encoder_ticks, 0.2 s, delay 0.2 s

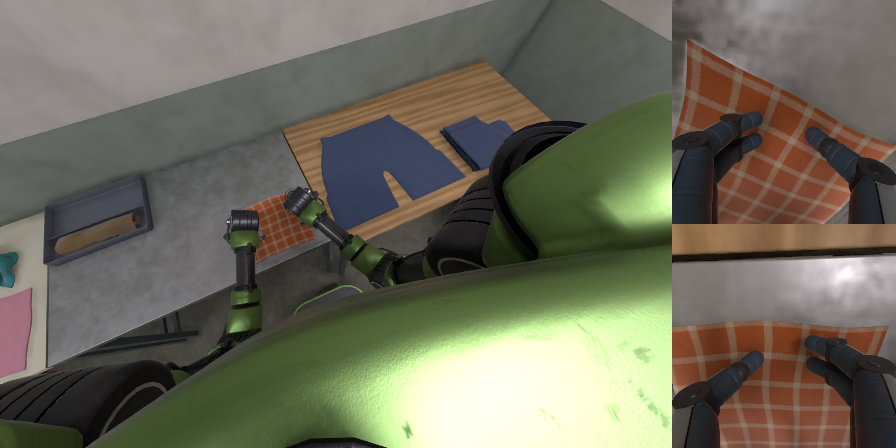R joints -26 0 97 -15 -61 -156, 496 -47 31, 0 0 -100, -100 -9 0, 40, tips 0 -29 146, 12 28 147, -12 29 147. L joints -16 -3 101 -26 -67 -138, 496 144 30, 0 0 -100, 93 37 0, 40, tips 0 29 145, 12 -29 147, -12 -28 146. Torso joints 680. Base. Head -24 67. Camera 86 -23 861, 35 -16 -92, -40 -91 0
1752,2049,3157,1872,1360,275,40,0,-29,146,12,28,147,-12,29,147,1862,2015,3194,1757,1291,477,40,0,29,145,12,-29,147,-12,-28,146,680,0,0,2048,1777,2814

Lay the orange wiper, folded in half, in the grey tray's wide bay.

1753,2050,3124,1867,1392,285,34,0,-26,145,12,26,146,-12,26,146,1862,2016,3162,1751,1318,491,35,0,26,145,12,-26,147,-12,-26,146,680,0,0,2048,1778,2812
